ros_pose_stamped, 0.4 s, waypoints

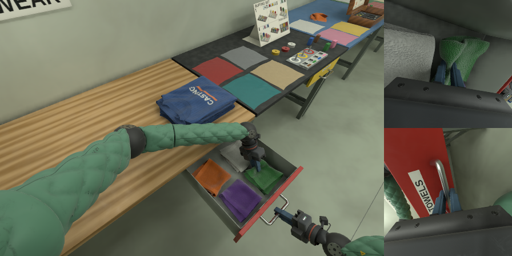R 391 -357 686, 68 57 -47, -36 -30 -88, 12. L 598 -318 679, -40 -34 -85, -65 -54 53, 13. Base. Head 0 48. Camera 138 -7 1493, 66 0 -75, 0 -100 0
right_pose: {position: {x: 0.3906, y: -0.3570, z: 0.6856}, orientation: {x: -0.776, y: 0.363, z: -0.219, w: 0.468}}
right_gripper: {position: 0.0118}
left_pose: {position: {x: 0.5977, y: -0.3175, z: 0.6788}, orientation: {x: 0.871, y: -0.408, z: -0.115, w: 0.249}}
left_gripper: {position: 0.0128}
base: {forward: 0.0000, left: 0.0000, turn_left: 0.000}
head: {pan: -0.002, tilt: 0.839}

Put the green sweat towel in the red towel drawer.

right_pose: {position: {x: 0.3908, y: -0.3580, z: 0.6845}, orientation: {x: -0.775, y: 0.366, z: -0.217, w: 0.467}}
right_gripper: {position: 0.0004}
left_pose: {position: {x: 0.5994, y: -0.3164, z: 0.6795}, orientation: {x: 0.872, y: -0.408, z: -0.114, w: 0.243}}
left_gripper: {position: 0.0335}
